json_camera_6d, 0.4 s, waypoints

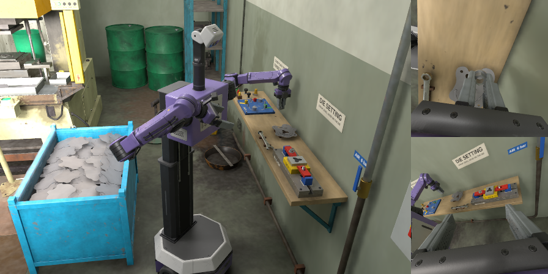R 82 -81 1440, 76 17 63, 36 69 -63, 94. L 489 -195 2247, -1 88 48, 98 -10 20, 18. Base. Camera 1018, 1 -88 -47
{"right": {"position": [0.082, -0.081, 1.440], "rotation": [0.542, -0.703, -0.461, 0.360, 0.690, -0.628], "gripper": 0.094}, "left": {"position": [0.489, -0.195, 2.247], "rotation": [-0.218, -0.467, 0.857, 0.976, -0.098, 0.195], "gripper": 0.018}, "base": [0.000, 0.000, 0.000]}

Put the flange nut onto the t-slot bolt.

{"right": {"position": [0.082, -0.081, 1.440], "rotation": [0.541, -0.703, -0.461, 0.361, 0.690, -0.628], "gripper": 0.094}, "left": {"position": [0.487, -0.119, 2.096], "rotation": [-0.180, -0.463, 0.868, 0.984, -0.080, 0.161], "gripper": 0.000}, "base": [0.000, 0.000, 0.000]}
